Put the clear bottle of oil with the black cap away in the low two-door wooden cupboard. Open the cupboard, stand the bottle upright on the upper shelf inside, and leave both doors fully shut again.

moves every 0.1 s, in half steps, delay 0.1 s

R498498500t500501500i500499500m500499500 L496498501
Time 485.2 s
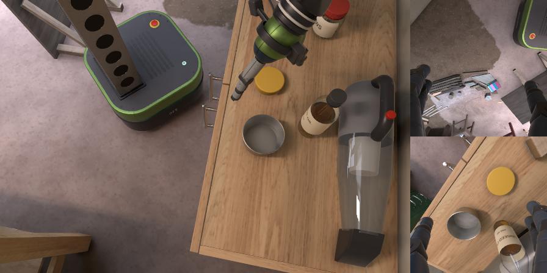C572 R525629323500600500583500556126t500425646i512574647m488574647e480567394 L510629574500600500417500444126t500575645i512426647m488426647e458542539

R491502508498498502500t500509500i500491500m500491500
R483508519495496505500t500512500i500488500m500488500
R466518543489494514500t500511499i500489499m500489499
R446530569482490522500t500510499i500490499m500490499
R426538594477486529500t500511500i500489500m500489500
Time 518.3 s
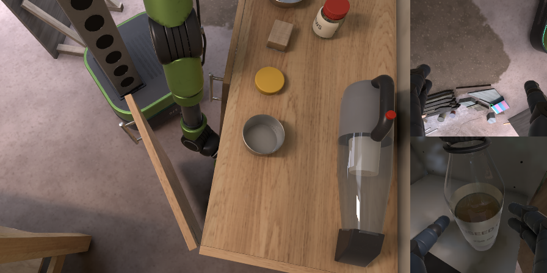C572 R517737278526547415404500471082t500450645i512549647m488549647e480628344 L510715574500600500417500444126t500575645i512426647m488426647e458628539

R442478593500498500500
R423478596
R409480589
R405484579500498500500
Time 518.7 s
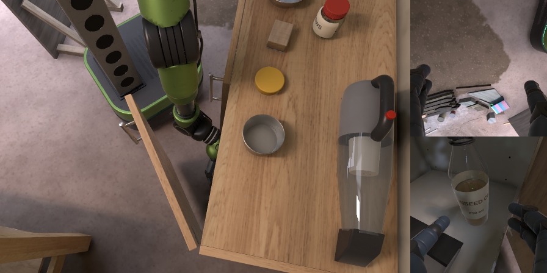C572 R510734290526547416404500470082t500450645i512549647m488549647e477622339 L510715574500600500417500444126t500575645i512426647m488426647e458628539

R420488562
R440492546
R464494527500498500500
R480496514
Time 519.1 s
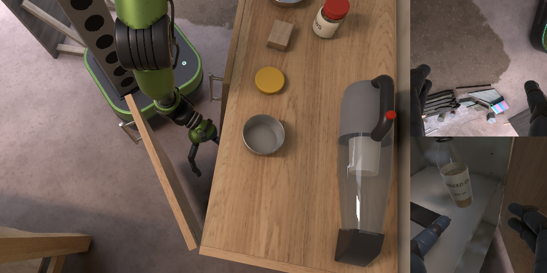C572 R497732301527547416405500470082t500450645i512549647m488549647e465620336 L510715574500600500417500444126t500575645i512426647m488426647e458628539

hold
hold
hold
hold
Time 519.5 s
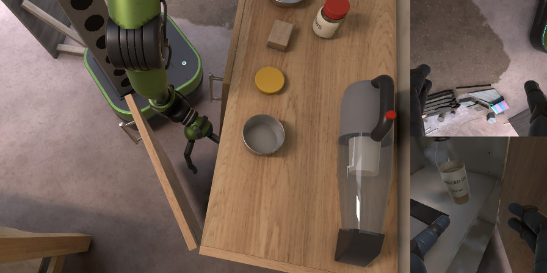C572 R495732302527547416405500469082t500450645i512549647m488549647e463620336 L510715574500600500417500444126t500575645i512426647m488426647e458628539

R489506508
R476516521502500502500
R453532544505500505500
R435544563506502509500
R422554582508502511500
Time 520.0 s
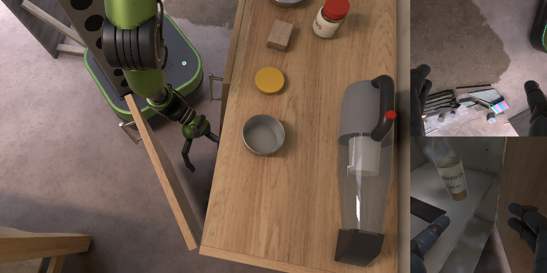C572 R492734305527548417405499469082t500450645i512549647m488549647e460621337 L510715574500600500417500444126t500575645i512426647m488426647e458628539

R418558593508502511500
R420560605508500511500
R424558614508500511500
R430554621506498511500
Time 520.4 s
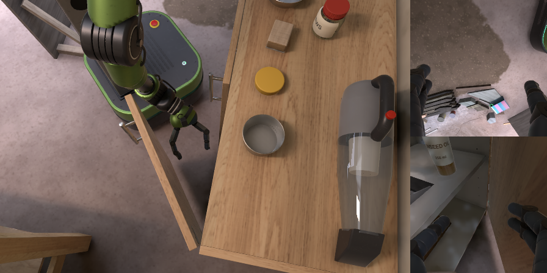C572 R479744320523553419405495469082t500450645i512549647m488549647e442629348 L510715574500600500417500444126t500575645i512426647m488426647e458628539

R432548623506498511500
R427540616504496511500
R418530603500496512500
R398518574499494515500
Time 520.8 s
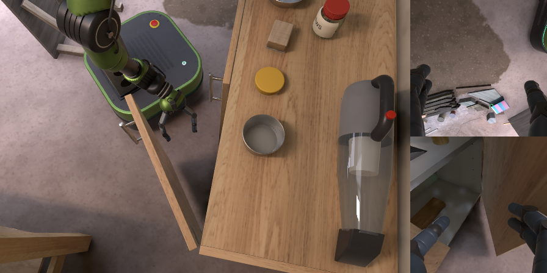C572 R469751337521556420406491468082t500450645i512549647m488549647e429634360 L510715574500600500417500444126t500575645i512426647m488426647e458627539

R380506543497494515500
R365492510497494515500
R358482482496496513500
R360472458496496509500
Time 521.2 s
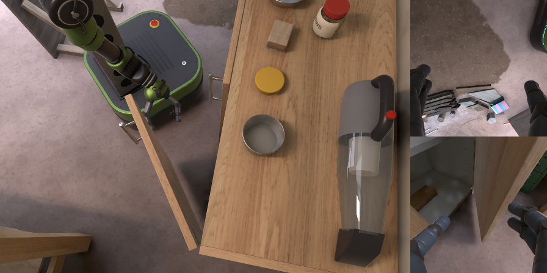C572 R453753346520556419408483466082t500450645i512549647m488549647e413634377 L510715574500600500417500444126t500575645i512426647m488426647e458627539

R367466442
R380458425496496501500
R393450410497496496500
R415444396496494491500
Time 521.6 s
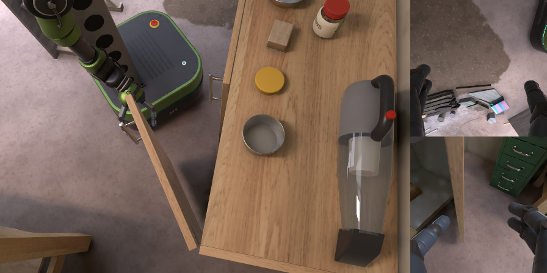C572 R430747337520555419409479464082t500450645i512549647m488549647e404626376 L510715574500600500417500444126t500575645i512426647m488426647e458627539

R439440385495492485500
R473438379495488476500
R504436381494486471500
R537442397496484468500
